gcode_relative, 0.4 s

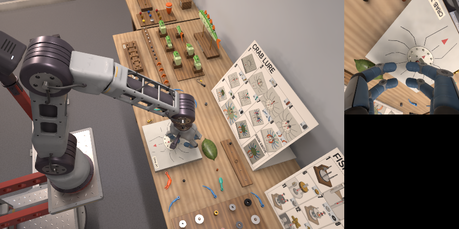R 778 -54 52, 10 12 -99, -73 68 1, 17, tips 18 -16 130, 18 16 130, -18 16 130, -18 -16 130. Camera 577 -514 929, 18 55 -82, 95 -30 1

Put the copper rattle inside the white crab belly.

G91 G1 X60.1 Y-74.2 Z-2.4 A0.0 B-0.3 C-1.0 S17.2
